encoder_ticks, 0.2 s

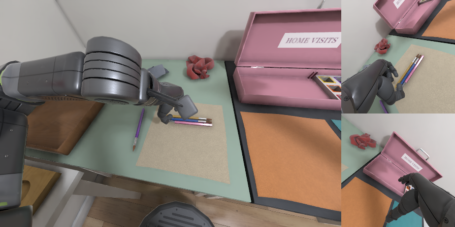R joints 139 69 -75 109 -90 98 -140, 503 -332 973, 0 0 -100, 100 0 0, 96, tips 15 -12 123, 21 106 124, 4 106 125, -13 107 122, -28 104 102. L joints 122 41 -78 130 75 -85 68, 468 71 836, 0 0 -100, -92 38 0, 9, tips 18 -29 106, 18 -64 108, 6 -43 74, -10 -40 66, -21 -39 59. Torso joints 75. Base. Head 12 32. Camera 260 17 1116, 59 17 -79, 19 -98 -7
3635,2836,1193,3293,1019,3158,453,96,15,-12,123,21,106,124,4,106,125,-13,107,122,-28,104,102,3436,2513,1163,3529,2899,1077,2821,9,18,-29,106,18,-64,108,6,-43,74,-10,-40,66,-21,-39,59,75,0,0,2048,2180,2407

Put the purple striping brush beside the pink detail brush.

3635,2836,1193,3293,1019,3158,453,96,15,-12,123,21,106,124,4,106,125,-13,107,122,-28,104,102,3415,2590,1196,3534,2954,1143,2658,10,18,-29,106,18,-64,108,6,-43,74,-10,-40,65,-21,-39,59,75,0,0,2048,2180,2407
